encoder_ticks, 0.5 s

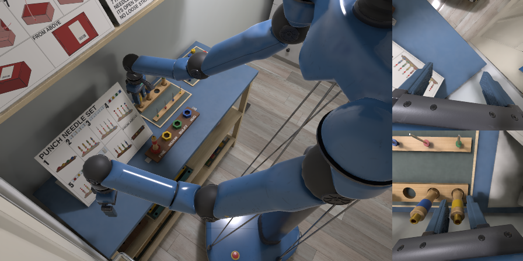R joints 23 39 38 0 -77 0, 592 -431 82, 0 0 -100, 39 92 0, 36. L joints -12 29 80 0 -108 12, 589 112 216, 0 0 -100, 0 100 0, 94. Torso joints 831. Base. Camera 342 443 1143, -2 -55 -84, -100 -1 3
2306,2486,2483,2046,1173,2050,36,1917,2374,2956,2048,814,2179,94,831,0,0,2048

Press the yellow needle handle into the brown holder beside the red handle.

2306,2487,2481,2046,1176,2050,0,1917,2374,2956,2048,814,2179,94,831,0,0,2048
